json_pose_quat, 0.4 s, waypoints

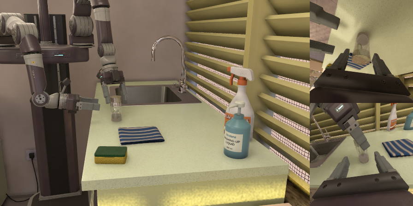R 428 222 993, 0 98 -17, 100 0 -1, 76. L 432 310 1010, 36 12 -93, -32 95 0, 70. Camera 1645 145 1315, -93 26 -26, 27 96 0
{"right": {"position": [0.428, 0.222, 0.993], "rotation": [0.457, -0.542, -0.541, -0.452], "gripper": 0.076}, "left": {"position": [0.432, 0.310, 1.010], "rotation": [0.191, -0.159, 0.968, 0.031], "gripper": 0.070}}

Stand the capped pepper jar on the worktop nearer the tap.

{"right": {"rotation": [0.457, -0.545, -0.540, -0.451]}, "left": {"position": [0.433, 0.310, 1.007], "rotation": [0.323, -0.154, 0.932, 0.050]}}
